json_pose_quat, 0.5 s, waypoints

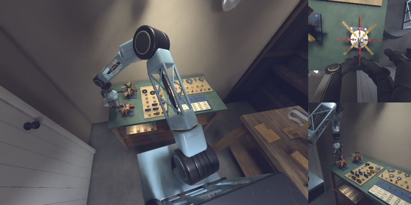R 648 336 137, -8 -12 -99, -99 10 7, 0, tips 0 -13 177, 30 79 178, 0 10 178, -30 19 178. Camera 13 184 903, 60 -16 -79, -26 -96 0
{"arm": {"position": [0.648, 0.336, 0.137], "rotation": [0.071, 0.672, -0.737, 0.018], "gripper": 0.000, "thumb": [0.000, -0.013, 0.177], "index": [0.030, 0.079, 0.178], "middle": [0.000, 0.010, 0.178], "ring": [-0.030, 0.019, 0.178]}}

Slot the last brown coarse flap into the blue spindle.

{"arm": {"position": [0.648, 0.336, 0.135], "thumb": [0.000, -0.006, 0.174], "middle": [0.000, -0.001, 0.174]}}
